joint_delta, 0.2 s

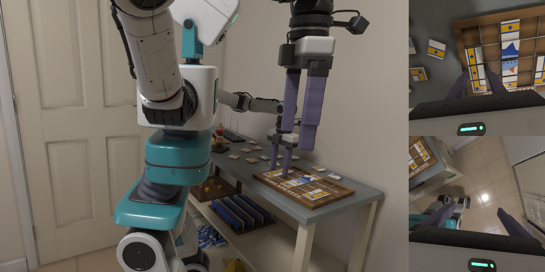R joints -1 126 30 117 -46 95 -141, 312 -311 318, 0 0 -100, 0 -100 0, 128. L joints 66 51 -73 113 76 -94 96, 413 221 30, 0 0 -100, 59 -81 0, 54. Torso joints 365. Base. Camera 177 -799 433, -8 96 -26, 100 9 4

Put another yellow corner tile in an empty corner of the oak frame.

L509503508505512488502500 B500500500
